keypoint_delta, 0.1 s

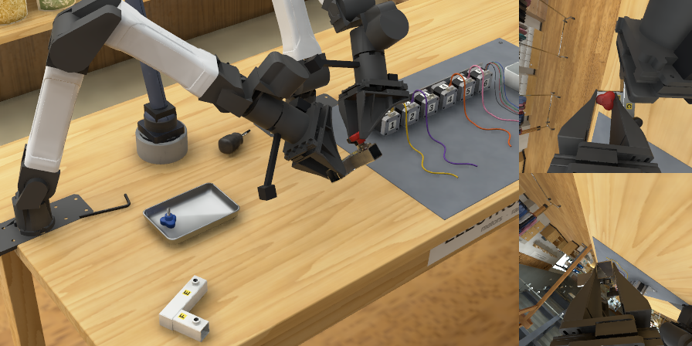R 143 889 1191, 81 58 9, -56 70 44, 25. L 180 829 1222, 10 66 -75, -47 69 55, 27. Camera 986, 1 60 80, 100 -2 0

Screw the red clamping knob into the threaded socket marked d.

R500500500494507504506493496 L505492493498513517480521511
